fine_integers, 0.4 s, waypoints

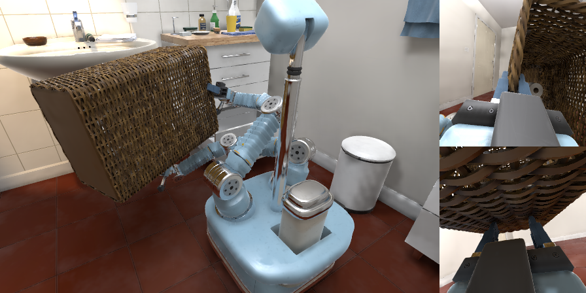R 367 419 414, -29 69 66, 88 47 -11, 66. L 358 104 710, -32 82 47, 91 41 -10, 21. Camera -563 576 1001, 75 -44 -49, -51 -86 -1
36740,41941,41446,-5436,-7033,-9700,6600,35768,10358,71013,-6906,-8917,-9733,2144

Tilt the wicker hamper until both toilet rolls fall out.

37984,38996,48111,-4065,-4737,-9668,6600,36717,5320,74157,-6589,-7948,-10015,11
